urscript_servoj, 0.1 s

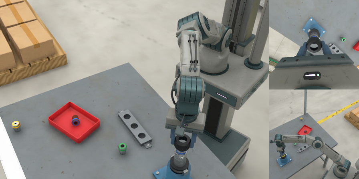R joints -6 52 41 47 -31 90 -172, 669 242 229, -1 0 -100, 45 -89 0, 50. Torso joints 512. Base. Camera 1307 594 1096, -56 -48 -67, -65 76 0
servoj([-0.1053, 0.9013, 0.7150, 0.8248, -0.5383, 1.5641, -3.0027])
rq_move(140)
set_torso([0.512])
set_base([0.000, 0.000, 0.0000])

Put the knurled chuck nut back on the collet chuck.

servoj([-0.1041, 0.9027, 0.7155, 0.8300, -0.5393, 1.5547, -3.0049])
rq_move(163)
set_base([0.000, 0.000, -0.0003])
